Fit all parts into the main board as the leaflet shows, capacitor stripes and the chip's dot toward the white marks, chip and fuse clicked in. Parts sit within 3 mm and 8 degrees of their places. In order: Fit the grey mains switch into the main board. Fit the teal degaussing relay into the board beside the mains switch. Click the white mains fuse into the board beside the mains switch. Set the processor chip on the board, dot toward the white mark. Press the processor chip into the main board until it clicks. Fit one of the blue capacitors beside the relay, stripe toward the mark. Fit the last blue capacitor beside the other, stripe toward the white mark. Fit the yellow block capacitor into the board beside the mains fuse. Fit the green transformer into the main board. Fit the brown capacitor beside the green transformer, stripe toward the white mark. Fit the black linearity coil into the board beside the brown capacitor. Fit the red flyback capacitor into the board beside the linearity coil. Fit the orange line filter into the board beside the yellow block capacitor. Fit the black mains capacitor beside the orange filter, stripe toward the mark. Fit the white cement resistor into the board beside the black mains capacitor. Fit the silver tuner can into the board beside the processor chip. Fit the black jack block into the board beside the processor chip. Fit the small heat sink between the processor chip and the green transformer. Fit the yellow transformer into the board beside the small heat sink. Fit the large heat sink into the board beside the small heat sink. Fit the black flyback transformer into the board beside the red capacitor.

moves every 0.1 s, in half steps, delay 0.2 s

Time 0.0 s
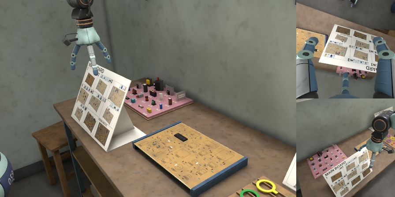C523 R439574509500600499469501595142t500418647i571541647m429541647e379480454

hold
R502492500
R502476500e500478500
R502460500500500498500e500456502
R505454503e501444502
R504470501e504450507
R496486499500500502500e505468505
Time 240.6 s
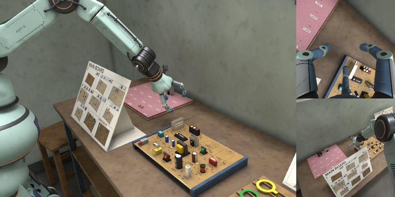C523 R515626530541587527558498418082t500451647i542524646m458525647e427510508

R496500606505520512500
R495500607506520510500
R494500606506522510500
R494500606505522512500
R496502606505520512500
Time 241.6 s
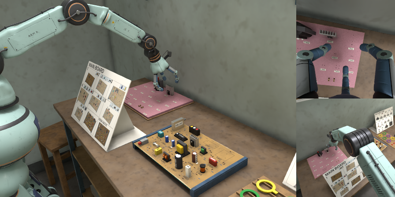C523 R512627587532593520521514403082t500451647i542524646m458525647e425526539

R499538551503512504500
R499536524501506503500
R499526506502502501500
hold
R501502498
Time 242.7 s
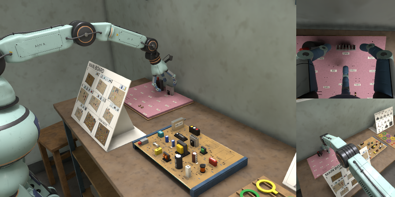C523 R511637605529594519507517402082t500451647i542524646m458525647e424548548

R500520500t500505500i496498500m505497500
R500512500t500505500
Rt500504501i497498501m503498501
Rt500501500i497498500m503499500
Rt500505499i493495498m506496498
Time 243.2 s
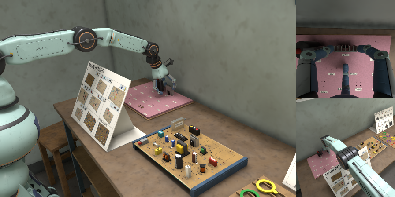C523 R511643604528594518507517402064t500460647i535520646m466519647e425554548

Rt500507498i490494497m509495497
hold
Rt500509498i490492498m506496498
hold
Ri492491498m502499500
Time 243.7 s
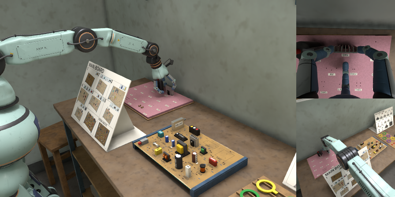C523 R511643604528594518507517402055t500461646i532521646m474515644e425554548

Rt500507499i493492498m499501501
Rt500506499i495493498m497502501
Rt500505499i496493499m496503501
R500498500t500503500i498495500m495503502
R500486500
R500472500t500506499i495493499m501500500
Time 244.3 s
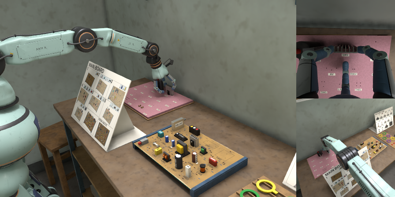C523 R511643604528594518507517402055t500461646i533520646m475515645e425554548

R500464500i494493498m502499499
R500466500t500505499i495493498m501499499
R500478500t500504499i496494499m499500500
Ri497495499m498501501
Rt500504499
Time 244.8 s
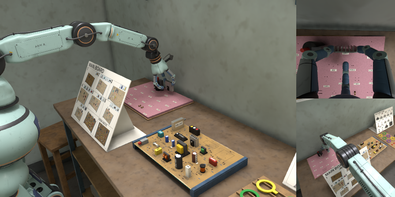C523 R511636604528594518507517402056t500461647i533520647m474515645e425548548

Ri496494499
Rt500505499m501500500
B500495500
B500488500
B500480500
B499473500
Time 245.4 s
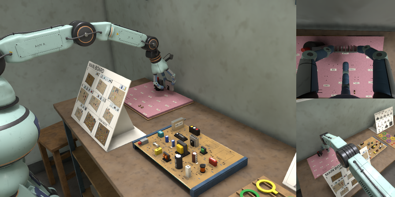C523 R512635604528594518507517402057t500461647i533520647m473516646e425548548

Rt500504499i497494499m499500500 B499470500
B499471500
B500474500
Ri496494499 B500481500
Rt500506499i494493498m502499499 B500489500
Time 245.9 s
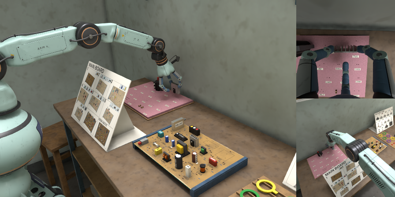C523 R519635590528594518507517402058t500460647i533520647m472516646e432548536

Rt500507499i493492498m503498499
hold
Ri494493498
Rt500505499i495494498m499501500
Rt500504499i497495499m497502500
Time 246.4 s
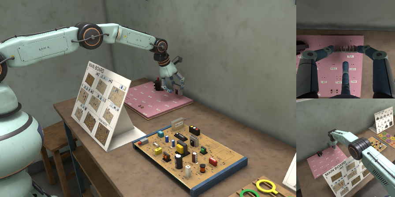C523 R521635587528594518507517402055t500461647i533520647m475514645e435548531

Rt500503500m496502501
Rt500503499i497495499
Rt500506499i494493499m501499500
Rt500507498i493493498m504498499
Rt500508499i492492498m505497499
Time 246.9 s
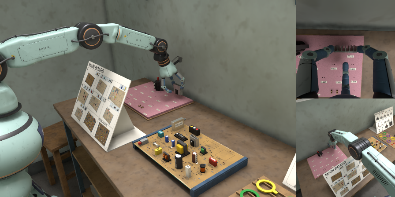C523 R521635587528594518507517402058t500460647i533520647m471516646e434548531

R500494496m503499499
R502476487t500506499i495493498m500501500
R505464467t500504499i497494499m497502501
R510466431t500503499i498495499m496502501
R515476403i498496499m496502501
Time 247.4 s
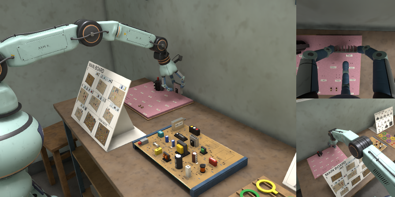C523 R522632585528594518507517402055t500461647i533520647m475515645e435545530

R518488393t500503499
R517496390t500504499i496495499m499500500
R517498390t500506499i493492498m504498499
R517498390500498500500t500508498i490491497m506496498
R517500390t500509498
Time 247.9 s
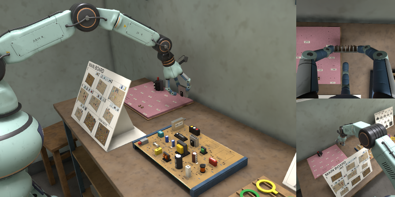C523 R526628559528594519507517402058t500461647i533520647m471516646e437528518

R516500392t500508499i492492498m502499500
R519500391497500501500t500506499i496492499m498501501
R519500391t500504499i498493499m496502501
R517500390t500503499i498494499m496503501
R517500390i498495500m496503501
